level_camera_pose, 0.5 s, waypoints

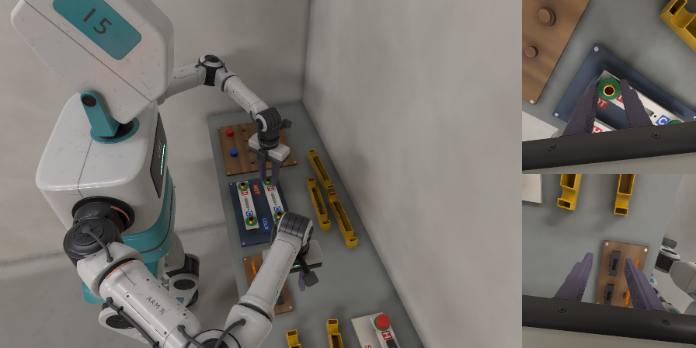R 59 883 434, 0 100 0, -98 0 -22, 53. L 12 941 859, 0 100 0, 81 0 -58, 37. Base. Camera 991, -1 73 68, 100 2 0
R515721359500600500402500478053 L503735465500600500581500442037 B500500500

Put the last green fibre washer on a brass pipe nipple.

L503736465500600500581500442050
